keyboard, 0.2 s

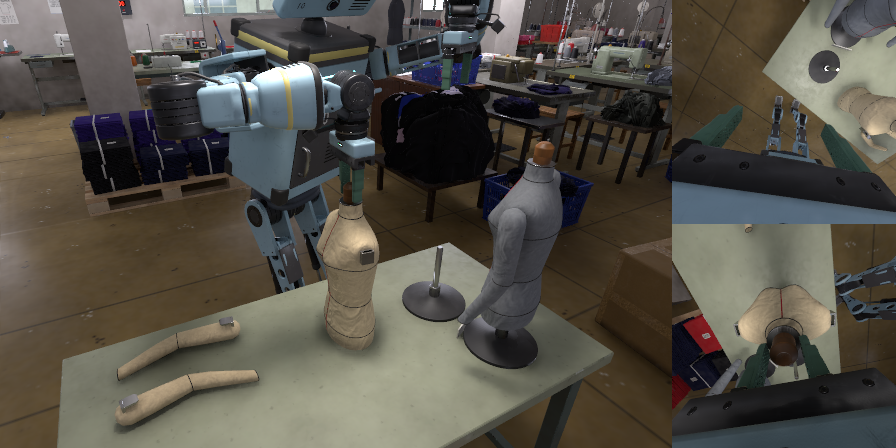R 31 361 828, 1 100 0, -44 1 90, 43. L 311 190 1151, 0 100 0, -60 0 -80, 110. Base. Camera 733, 0 47 88, 100 0 0

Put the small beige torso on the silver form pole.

R> q24
